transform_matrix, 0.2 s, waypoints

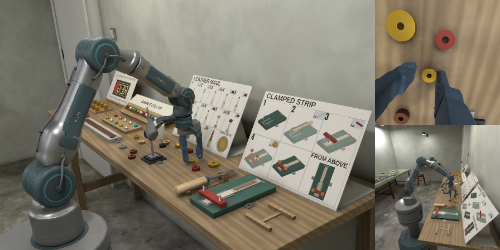R 573 -25 843, 0 0 -100, -91 42 0, 39. Camera -395 -1073 1434, 65 69 -30, 71 -70 -9
matrix: -0.421 -0.907 0.003 0.573 -0.907 0.421 -0.002 -0.025 0.001 -0.003 -1.000 0.843; gripper: 0.039

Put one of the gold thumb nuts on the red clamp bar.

matrix: -0.421 -0.907 0.003 0.573 -0.907 0.421 -0.003 -0.025 0.001 -0.004 -1.000 0.834; gripper: 0.015
